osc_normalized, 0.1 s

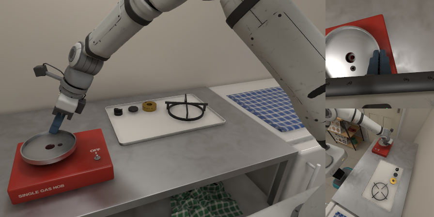R 583 455 98, 10 48 -87, 98 -20 0, 2. Camera -44 416 464, 80 -38 -47, -41 -91 3

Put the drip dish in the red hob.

[-0.001, -0.001, -0.008, 0.000, 0.000, 0.000, 1.00]
